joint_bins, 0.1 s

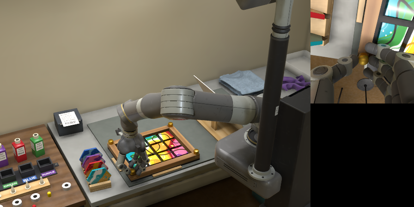R joints -81 66 -59 108 55 64 64, 475 309 70, 0 0 -100, -9 -100 0, 19, tips 0 -19 175, 30 14 176, 0 23 179, -30 14 177. Torso joints 837. Base. Camera -825 1214 1363, 67 -53 -52, -63 -78 -1

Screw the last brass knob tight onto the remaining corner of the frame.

125 135 122 127 130 137 167 6 128 128 128 128 128 128 128 128 128 128 128 128 128 128 128 128
